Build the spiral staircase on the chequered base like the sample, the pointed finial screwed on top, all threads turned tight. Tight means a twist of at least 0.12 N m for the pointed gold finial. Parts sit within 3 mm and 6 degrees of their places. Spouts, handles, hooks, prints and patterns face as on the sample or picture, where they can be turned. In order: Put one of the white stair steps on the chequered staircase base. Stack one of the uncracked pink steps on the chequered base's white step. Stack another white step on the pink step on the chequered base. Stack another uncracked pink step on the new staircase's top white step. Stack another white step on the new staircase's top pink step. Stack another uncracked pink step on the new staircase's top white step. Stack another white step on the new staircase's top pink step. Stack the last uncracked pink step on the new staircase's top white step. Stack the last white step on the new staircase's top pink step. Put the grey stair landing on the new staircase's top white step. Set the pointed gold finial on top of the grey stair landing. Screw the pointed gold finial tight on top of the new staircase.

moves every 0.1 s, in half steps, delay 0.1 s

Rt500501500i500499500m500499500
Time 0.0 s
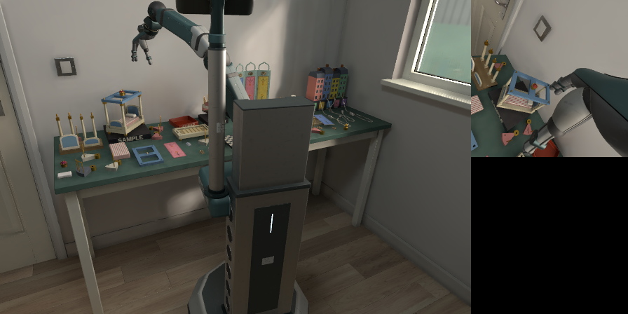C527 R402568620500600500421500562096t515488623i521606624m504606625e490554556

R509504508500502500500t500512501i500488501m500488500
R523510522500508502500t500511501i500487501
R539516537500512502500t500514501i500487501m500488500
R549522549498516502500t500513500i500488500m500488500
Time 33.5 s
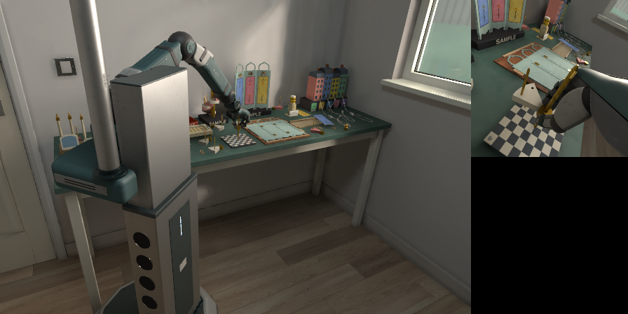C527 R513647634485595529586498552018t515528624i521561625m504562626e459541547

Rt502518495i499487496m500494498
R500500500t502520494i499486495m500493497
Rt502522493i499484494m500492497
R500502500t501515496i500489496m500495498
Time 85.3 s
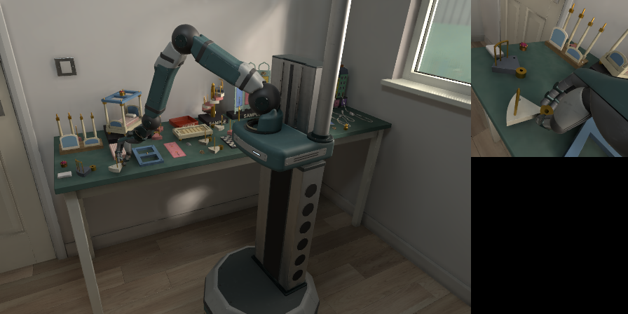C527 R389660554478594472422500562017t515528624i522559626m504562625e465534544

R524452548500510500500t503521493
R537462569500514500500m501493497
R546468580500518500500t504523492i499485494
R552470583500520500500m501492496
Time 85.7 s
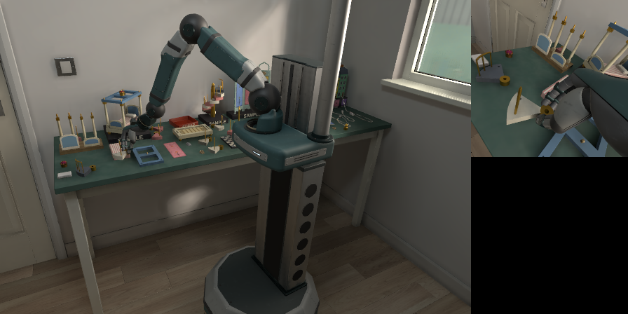C527 R394650563476594474427500568017t515529624i521560626m504562625e472526547

R555470584500520500500t503523492i499484493
R559470583500520500500
R563470581499520498500
R566470579501520497500
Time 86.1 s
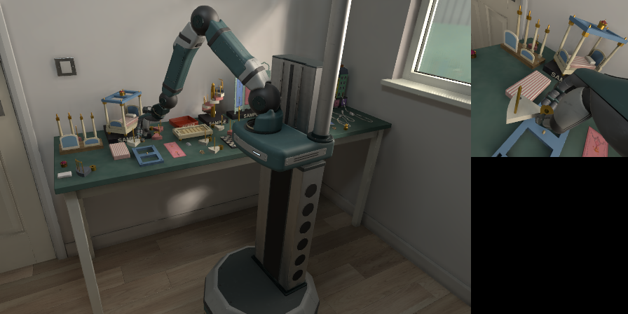C527 R406644581472593478438500578017t516529624i521560625m504561625e481520553

R569470575502520499500
R573470571500520500500
R576468569500522500500
R580468566500520500500
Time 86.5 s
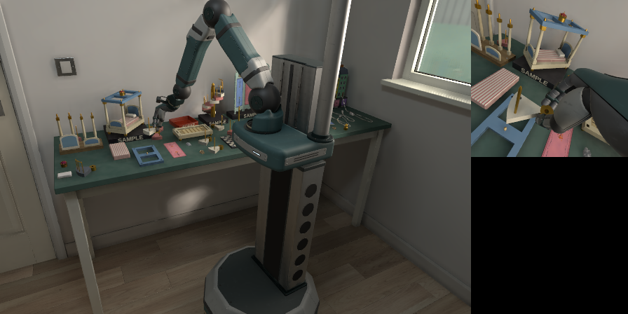C527 R421637598469593482451500587017t515529624i521559625m504561625e492514557

R580470564502520499500
R583468560500522500500
R585466556499522498500
R588466550501522497500
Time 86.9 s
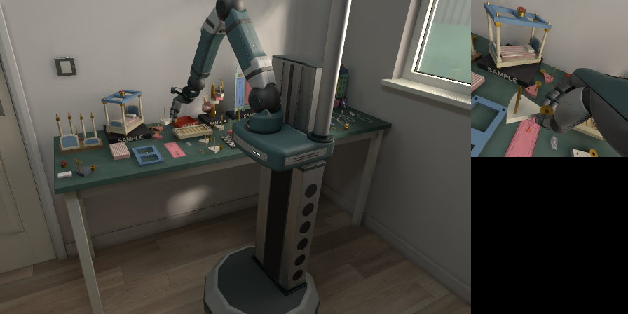C527 R438630611466593488466500594017t515529624i521559625m504561625e503508558

R591468546502522499500
R591468543500522500500
R594466539499522498500
R596466536501522497500
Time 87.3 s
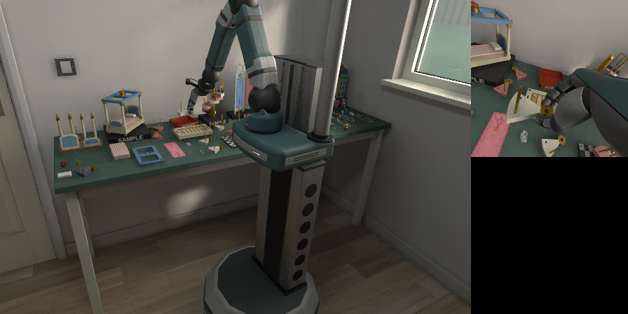C527 R457623621465593493482500598017t515529624i521559625m504561625e514503555

R599466529502524499500
R597464526500524500500
R594466521499522498500
R586470516501520497500
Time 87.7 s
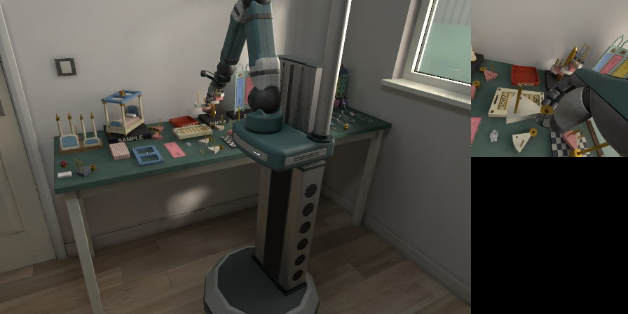C527 R477615627464593500500500600017t515529624i521559625m504561625e524499548

R574474511502518499500
R558478507500514500500
R544484504499510498500
R530490503499506498500
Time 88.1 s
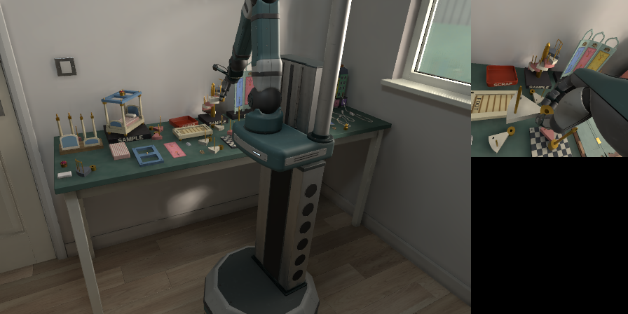C527 R493609630464593504513500599017t515529624i521559625m504561625e530497541

hold
hold
R501500502
hold
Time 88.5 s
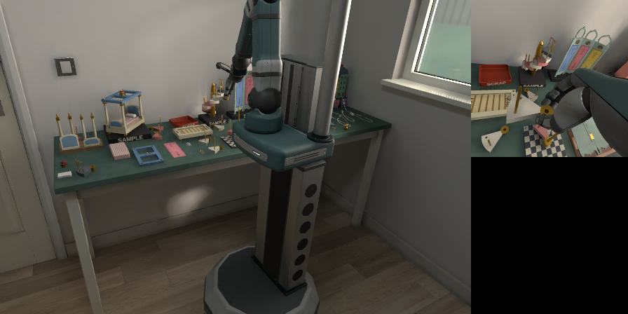C527 R497608630465594505516501599017t515529624i521559625m504561625e531497539

B502500496
B507500486
B515500472
R499500498t501523492i500485494m500493497 B523499458
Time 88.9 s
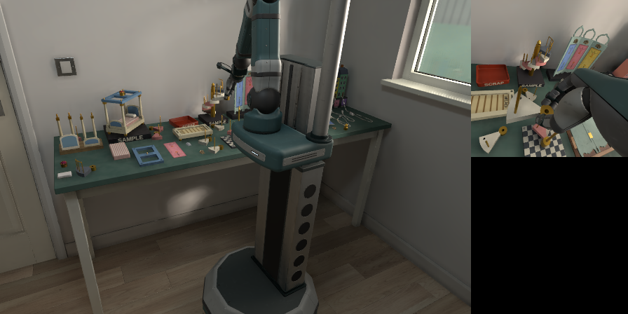C527 R498608631465594506518501598017t515529624i521559625m504561625e530497539

R500500500 B529499445
B534498437
B537498431
B538497429
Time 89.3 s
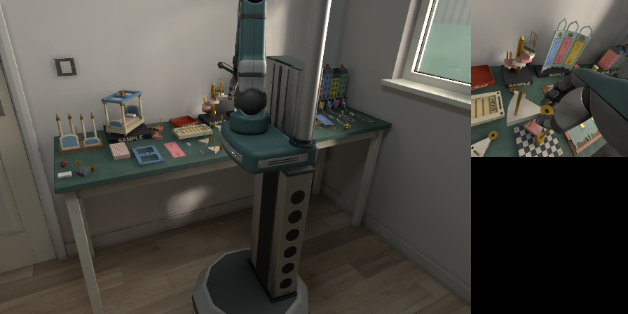C527 R503608632467594512535501594017t514529624i522559625m504562625e520497536

B537497430
B535498435
B532498443
Rt504523492i498485494 B527499451
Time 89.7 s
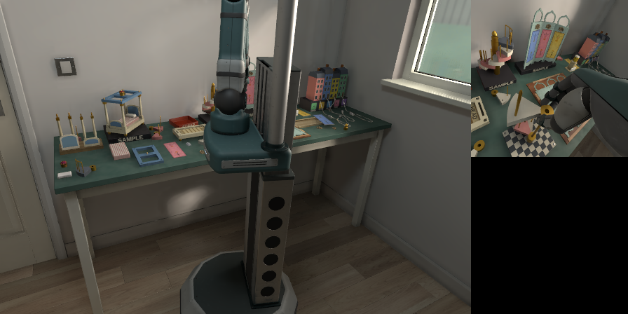C527 R510608632470594518554501584017t514529624i522559625m504562625e506497535

B520499464
B512499478
B504500491
R500500500
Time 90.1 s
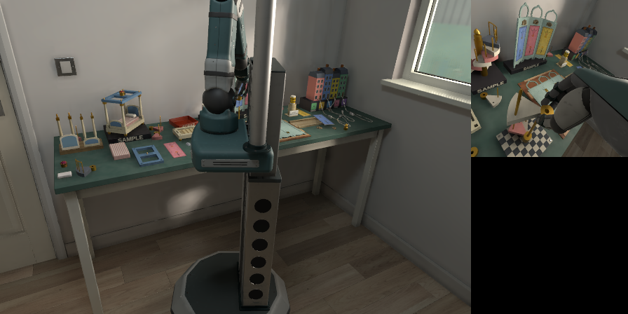C527 R512608631472594521562500579017t514529624i521559625m504562625e498497535

hold
hold
B501500498
B509500491
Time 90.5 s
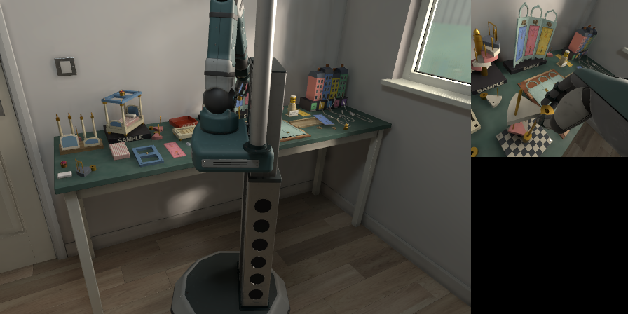C527 R512608631472594521562501579017t514529624i521559625m504562625e498497535

B518500481
B521500477
B513500485
hold
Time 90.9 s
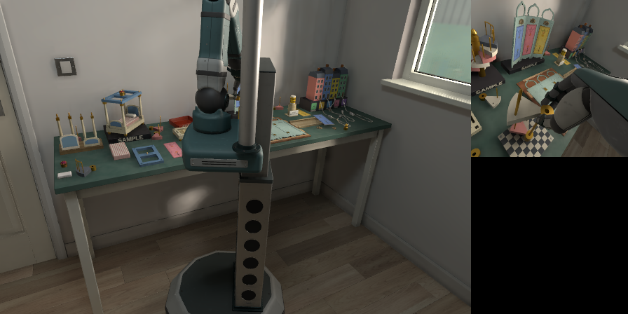C527 R510608631474594523566500575017t514529624i521559625m504562625e493497536

hold
hold
hold
hold
